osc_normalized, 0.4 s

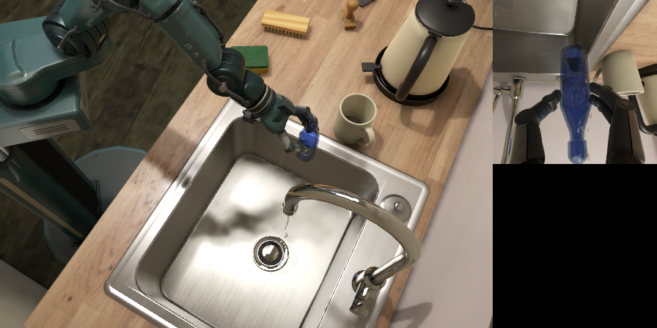R 602 -250 1015, 63 -38 -67, 52 85 0, 34, tips 0 -24 122, 10 24 123, -10 24 123. Camera 393 -616 1790, 9 40 -91, 98 -22 0

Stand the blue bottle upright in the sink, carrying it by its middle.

[-0.060, -0.472, -0.213, 0.002, -0.003, -0.145, 0.63, 0.000, 0.000, 0.000, 0.000, 0.000, 0.000, 0.000, 0.000, 0.000]
